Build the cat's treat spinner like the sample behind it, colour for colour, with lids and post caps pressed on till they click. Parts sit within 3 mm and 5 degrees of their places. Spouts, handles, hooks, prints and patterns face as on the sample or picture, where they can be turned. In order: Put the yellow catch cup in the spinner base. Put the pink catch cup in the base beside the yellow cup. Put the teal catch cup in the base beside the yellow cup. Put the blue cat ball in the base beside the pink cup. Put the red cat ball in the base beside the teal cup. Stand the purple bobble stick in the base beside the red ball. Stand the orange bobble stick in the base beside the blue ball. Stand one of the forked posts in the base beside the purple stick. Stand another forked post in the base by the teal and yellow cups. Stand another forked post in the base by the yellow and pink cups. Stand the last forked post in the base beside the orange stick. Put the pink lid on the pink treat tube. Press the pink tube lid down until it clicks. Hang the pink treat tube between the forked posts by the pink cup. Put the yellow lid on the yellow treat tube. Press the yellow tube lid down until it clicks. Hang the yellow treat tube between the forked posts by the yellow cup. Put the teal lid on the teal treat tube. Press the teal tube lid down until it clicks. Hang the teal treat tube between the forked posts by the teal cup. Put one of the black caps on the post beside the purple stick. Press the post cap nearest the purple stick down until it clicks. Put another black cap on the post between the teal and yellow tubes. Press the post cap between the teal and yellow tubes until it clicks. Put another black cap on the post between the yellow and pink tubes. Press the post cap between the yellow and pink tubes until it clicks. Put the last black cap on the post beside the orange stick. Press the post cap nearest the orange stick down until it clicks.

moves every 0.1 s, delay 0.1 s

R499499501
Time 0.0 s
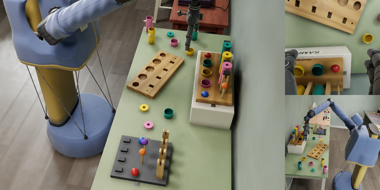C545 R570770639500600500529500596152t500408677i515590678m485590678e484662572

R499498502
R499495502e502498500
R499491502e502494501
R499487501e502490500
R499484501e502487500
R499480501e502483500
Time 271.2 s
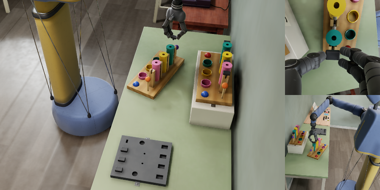C545 R550781659499600501414499552028t500474676i515526678m485525678e489654581

R499504502
hold
hold
hold
hold
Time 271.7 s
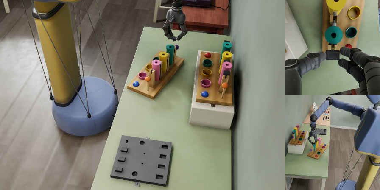C545 R550783660500600501414499552028t500474676i515526678m485525678e489655581

hold
R499499500
hold
R498499501499500500500
hold
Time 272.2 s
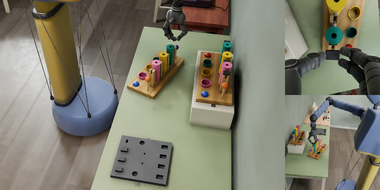C545 R550783660500600501414499552028t500474676i515526678m485525678e489655581

hold
R500505502
R501512502499501501500
R501519503
R501520503499501501500
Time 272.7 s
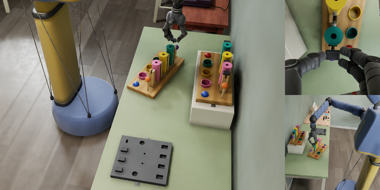C545 R550787660499600500415499552028t500474676i515526678m485525678e490657582

R500518503
R499511502
R499508502
R499507501
hold
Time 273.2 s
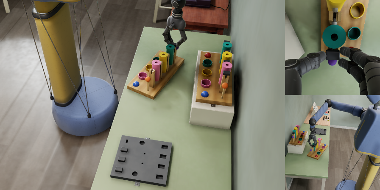C545 R550795660498600500415498553028t500474676i515526678m485525678e492663584

R499501501
hold
hold
Rt500505499i500495498m500495498
Rt500502500i500498500m500498500
Rt500499500i500501500m500501500
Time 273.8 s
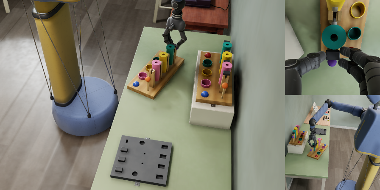C545 R550795660498600500415499553028t500474676i515525678m485525678e492663584

Rt500498499i500503500m500503500
Rt500497500i500504500m500504500
Rt500497500i500504500m500504500
Rm500504500
Rt500498500
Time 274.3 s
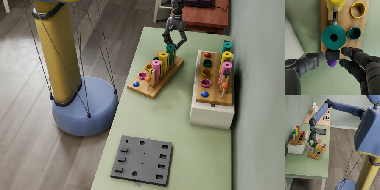C545 R550796660498600500415499553035t500471676i515529678m485528678e492663584

R499497501t500498500e502497501
R500491501
R498485502
R488485507
R479487512
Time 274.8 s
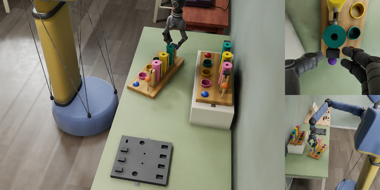C545 R550793660498600500415499553040t500468676i515531678m485531678e492660584

R480498512
R487508508
R495513504
R500513500
R500515499t500498501
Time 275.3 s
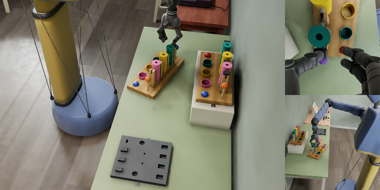C545 R543792664499600499415499553039t500469675i515531678m485531678e491661583

R498517500t500496502
R497516501t500494504
R497516501501500503500t500493505
Rt500492505
Rt500490506
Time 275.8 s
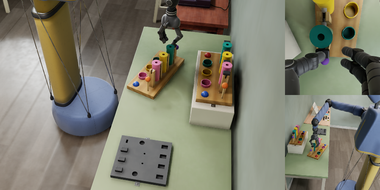C545 R544793664502600498415503553035t500473673i515531678m485531678e491662584

Rt500489506
R496514501t500485506i500502500m500502500
R496509501t500484506
R496500500t500483506
R497486499t500485505
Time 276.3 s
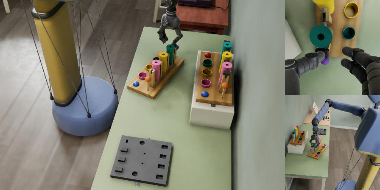C545 R544793664502600498415503553042t500467677i515532678m485532678e491662583

R496471495
R491462481t500502499
R485465466500499501500t500508497e472476473
R480478454500497501500t500509497e465483468
R480490449500496501500t500506498e461492466
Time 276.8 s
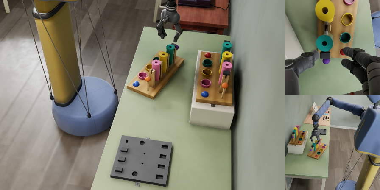C545 R540779653499600499415500552049t500461678i515533678m485533678e480652572

R480501446500497501500t500503499e458499465
R481505446500497500500
R481507447500496500500
R480508448499496500500
R480507448499497500500e459503476
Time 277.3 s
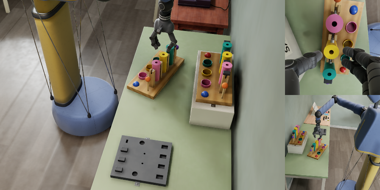C545 R530780628499600500412499547045t500465677i515533678m485533678e462652558

R480507448499497500500e458502477
R480507447500496500500e456504478
R480507447500496500500e458505481
R480508447499497500500e458505482
R481507448499497499500e460506485
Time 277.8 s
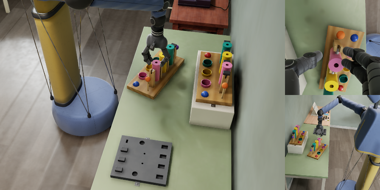C545 R519785597499600500408499540045t500465677i515533678m485533678e435654545

R481507448499497500500e461505486
R480507447500496500500e464504489
R480507448500496500500
R480507447499497499500
R480508448499497499500
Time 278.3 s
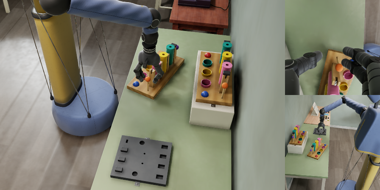C545 R509790569499600500406499534045t500465677i515533678m485533678e416656539

R480507447499496500500
R480507447499496500500e476503496
R480507448499497500500e480501497
R481506448499497500500
R481506448500497500500
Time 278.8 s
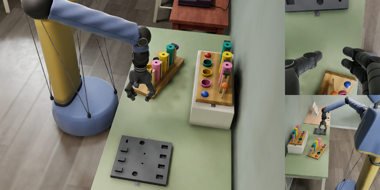C545 R499794543499600500404499529045t500465677i515533678m485533678e404657537

R480508448499496499500
R479508447499496499500e485512498
R480509448499497500500
R481512449499497500500
R482518451499497499500
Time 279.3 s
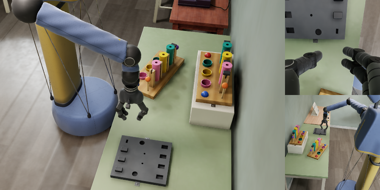C545 R489799516500600501403499523045t500465677i515533678m485533678e396661536

R482523454499497499500
R486527465
R491528475499499500500
R495524488
R498517497
